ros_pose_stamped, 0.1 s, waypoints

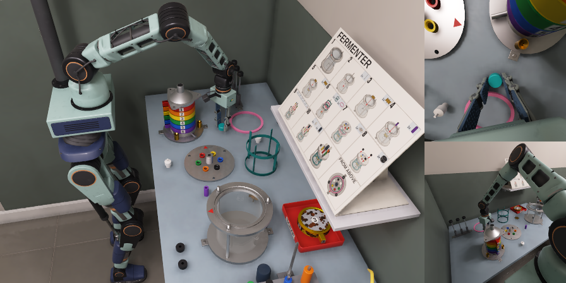R 532 40 23, 0 -1 -100, -54 84 -1, 34. Base. Camera 235 -1204 1065, 15 73 -67, 98 -20 0
pose: {position: {x: 0.5321, y: 0.0398, z: 0.0227}, orientation: {x: 0.283, y: -0.959, z: 0.004, w: 0.003}}
gripper: {position: 0.0344}
base: {forward: 0.0000, left: 0.0000, turn_left: 0.000}

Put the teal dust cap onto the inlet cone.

pose: {position: {x: 0.5300, y: 0.0403, z: 0.0480}, orientation: {x: 0.283, y: -0.959, z: 0.005, w: 0.002}}
gripper: {position: 0.0004}
base: {forward: -0.0002, left: -0.0002, turn_left: 0.000}
